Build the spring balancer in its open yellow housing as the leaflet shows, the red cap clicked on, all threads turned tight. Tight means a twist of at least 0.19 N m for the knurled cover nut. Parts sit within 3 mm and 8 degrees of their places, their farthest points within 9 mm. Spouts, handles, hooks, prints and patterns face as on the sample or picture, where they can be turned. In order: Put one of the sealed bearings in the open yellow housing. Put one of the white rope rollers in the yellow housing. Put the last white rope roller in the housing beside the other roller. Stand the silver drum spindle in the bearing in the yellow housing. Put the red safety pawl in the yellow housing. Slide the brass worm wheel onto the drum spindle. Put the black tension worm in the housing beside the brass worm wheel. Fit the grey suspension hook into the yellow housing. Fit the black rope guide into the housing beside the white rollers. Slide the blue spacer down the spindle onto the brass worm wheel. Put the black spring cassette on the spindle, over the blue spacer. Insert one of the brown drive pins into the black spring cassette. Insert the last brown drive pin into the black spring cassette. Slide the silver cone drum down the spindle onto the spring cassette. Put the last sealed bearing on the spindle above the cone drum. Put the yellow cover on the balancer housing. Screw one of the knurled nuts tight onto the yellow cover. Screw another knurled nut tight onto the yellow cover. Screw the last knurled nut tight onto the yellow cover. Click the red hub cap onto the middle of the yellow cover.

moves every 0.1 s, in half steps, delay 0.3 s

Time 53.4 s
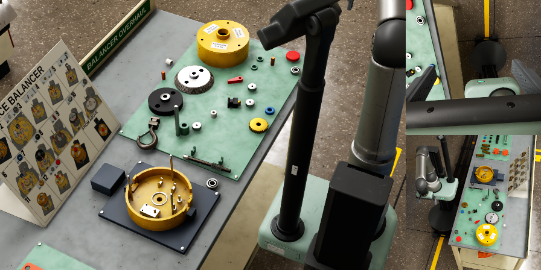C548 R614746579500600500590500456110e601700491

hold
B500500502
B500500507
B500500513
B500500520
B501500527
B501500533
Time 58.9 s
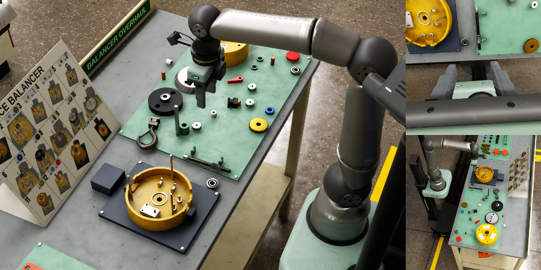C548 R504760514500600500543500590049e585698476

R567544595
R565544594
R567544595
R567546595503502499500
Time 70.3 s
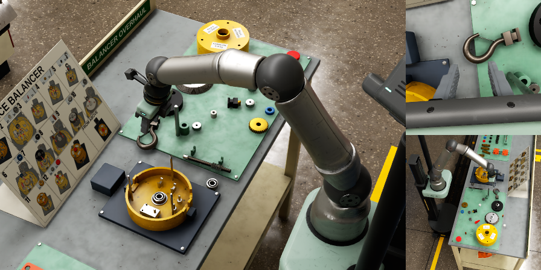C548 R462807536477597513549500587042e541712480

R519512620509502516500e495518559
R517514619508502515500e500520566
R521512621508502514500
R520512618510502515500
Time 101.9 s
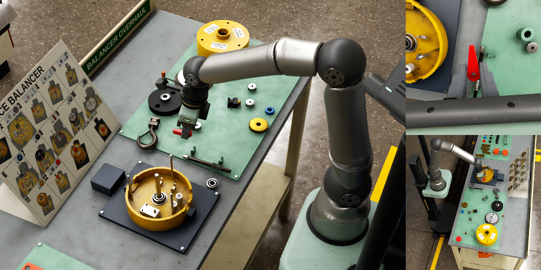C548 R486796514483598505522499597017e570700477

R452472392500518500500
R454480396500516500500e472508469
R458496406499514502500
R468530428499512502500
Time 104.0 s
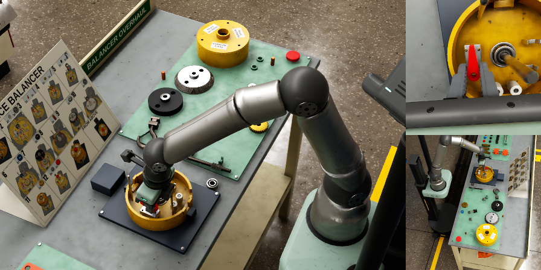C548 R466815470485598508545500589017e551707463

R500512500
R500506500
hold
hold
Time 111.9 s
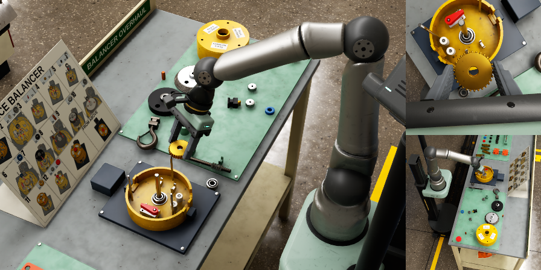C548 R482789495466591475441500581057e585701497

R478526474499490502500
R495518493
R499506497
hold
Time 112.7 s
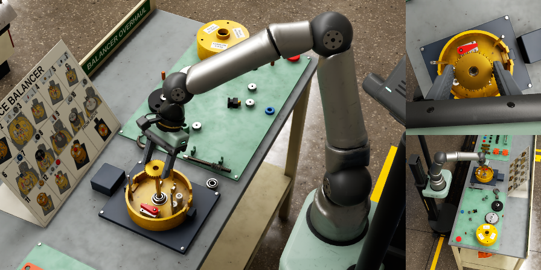C548 R469792482471591469426500568057e570708509

R500518500
R500518500
R500522500
R502536501
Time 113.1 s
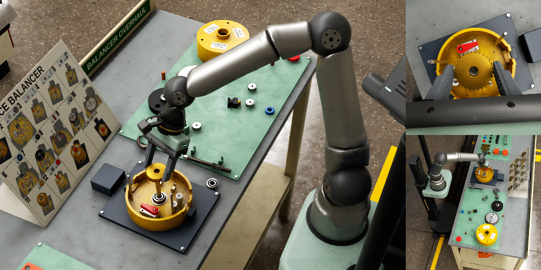C548 R470796482472591469426500568057e570708511

R502548501
R500554500
R500554500e476512510
R502552501
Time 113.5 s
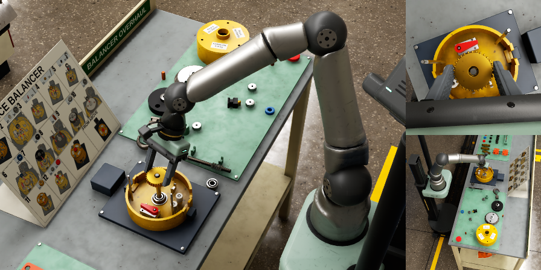C548 R470801482471591469426500568057e567710513

R502548501
R502536501
R500524500
R500520500
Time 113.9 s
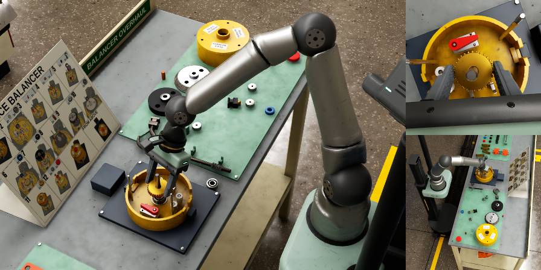C548 R470813482471591469426500567057e562713516

R500518500
R502514501
hold
hold
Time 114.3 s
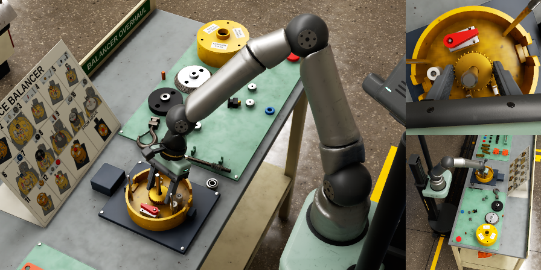C548 R469819482471591469426500568057e559715518

R502508501
R502502501
R500500500
hold
hold
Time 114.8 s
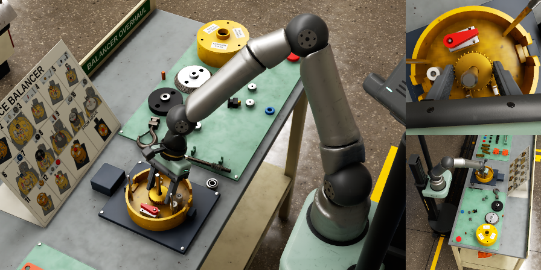C548 R470819482471590469426500568057e559715518

R500502500500500500510
R500502500500500500508
hold
hold
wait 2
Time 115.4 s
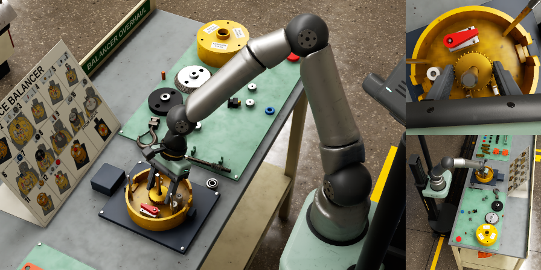C548 R470819482471590469426500568057e559715518

R500488500
R500470500
R504444500501502498500
R511416501502506496500e547462455
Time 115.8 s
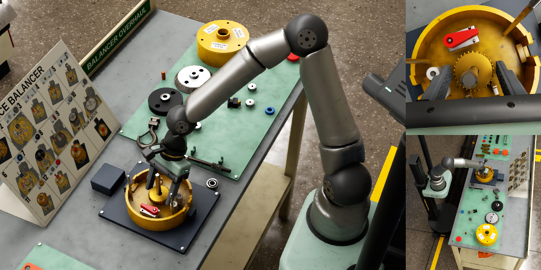C548 R470819482471590469426500568065e559715518

R521400503505514496500
R539402503507526495500
R548432503507532492500
R544472503505528491500
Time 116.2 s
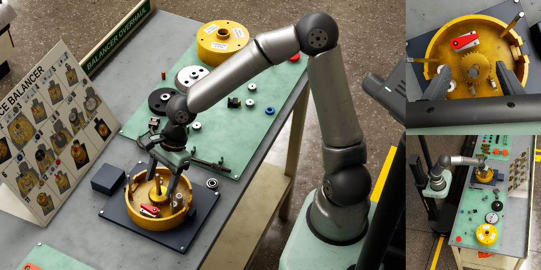C548 R471807482472591470428500569065e566710513

R536498506505522491500e520480400
R536510508504522489500e500484361
R537506504505522491500e489496335
R535504507504524493500e493506357
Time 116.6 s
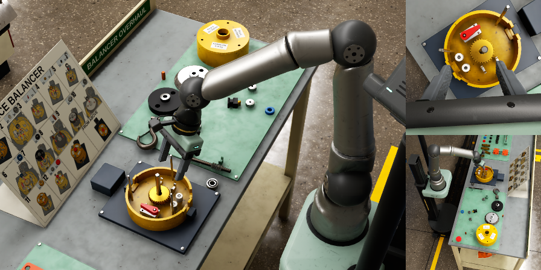C548 R479792483471594481443500582065e579701491

R553506520505538491500e506514380
R584532550506560481500e497520401
R593550571505572473500
R590558578502574471500
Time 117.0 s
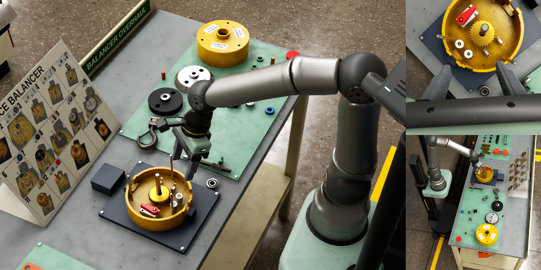C548 R487793484474596488458500591065e579699461

R579564577498568474500
R567564569496558478500
R551556548496544482500
R529544527499526490500
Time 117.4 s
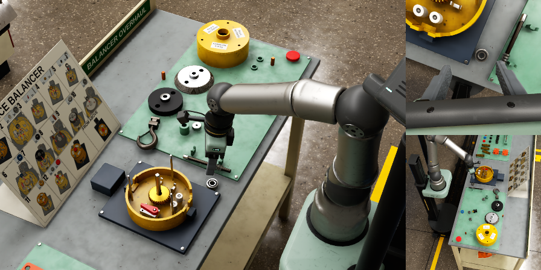C548 R506803497489599500507500600065e574703446

R512528511500512496500
R504510505
hold
hold
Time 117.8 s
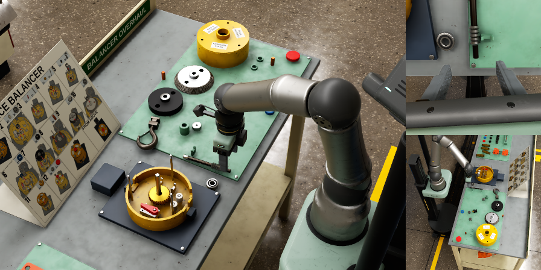C548 R517815508501600499540500592065e563704451

R500500500
R500508500500500500461
R501522498
R501534498
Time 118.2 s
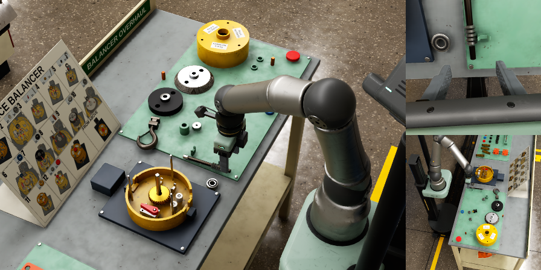C548 R518817509502600499542500591065e561704452

R501542498
R502540501
R500530500
R500516500
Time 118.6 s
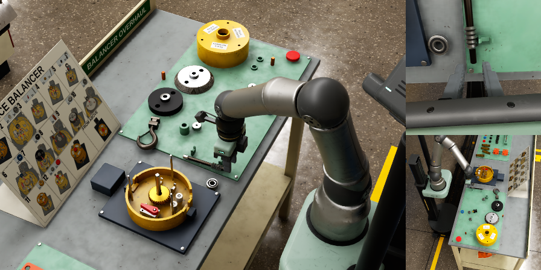C548 R518822508502600499542500591026e559705453

R500506500
hold
hold
R500500500500500500475
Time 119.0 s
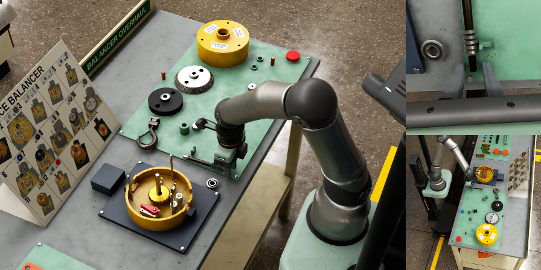C548 R518828508502600499542500591026e553707454

hold
hold
hold
R500490500
R500472500
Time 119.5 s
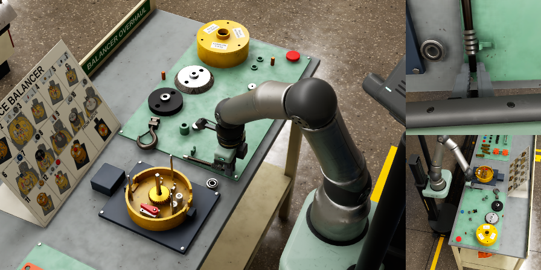C548 R518828509502600499542500591009e553707455

R500444500e547486489
R500412500e565484481
R496394498500496500500e564488471
R494390499500488500500e548498462
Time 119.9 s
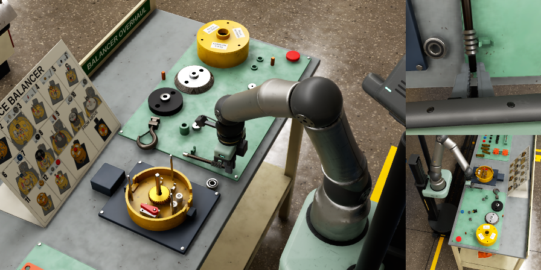C548 R518823509502600499542500591009e556706454

R482404495500470500500
R470428493500448500500
R459452491500430500500
R453470490500420500500
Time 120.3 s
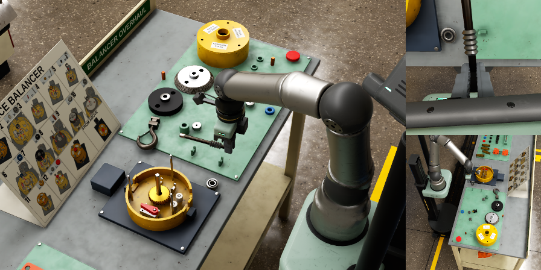C548 R517801508502600499535500594009e569704448

R452482488499420502500e522482576
R454490489499426502500
R460494490499432502500e527490617
R465494493499444502500e532498642
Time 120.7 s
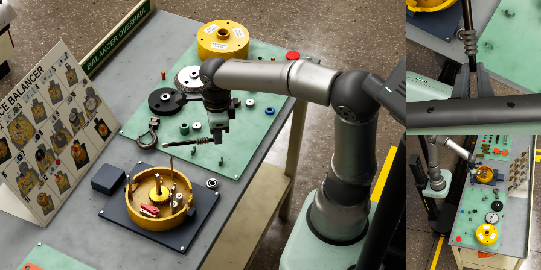C548 R508791506503600500481500598009e574701454

R471496495499454502500
R473496495501458503500
R473496492499456502500
R464494492499442502500
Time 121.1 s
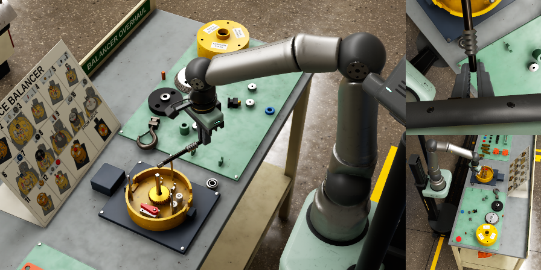C548 R500790504502600501438500579009e580699480

R455494491499426502500
R452492488500418500500e462532579
R450492487500416500500e456534569
R450492487499416502500e453538566
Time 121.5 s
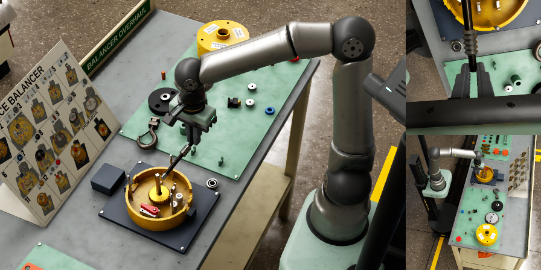C548 R492789503500600501412500547009e579702498

R450492487499416502500e450542559
R450494487499416502500e446544553
R450496487498416499500e443546546
R452504488498418499500e441548538
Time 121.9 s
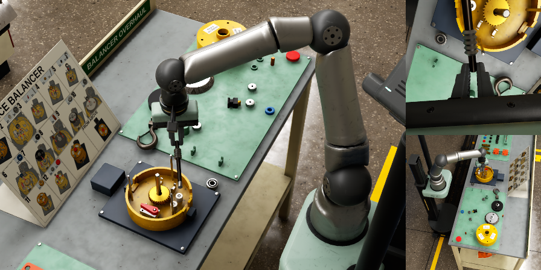C548 R481787500500600501401500484009e570710514

R454518489499422502500
R462542491499436502500
R474564493500454500500
R486584497500476500500
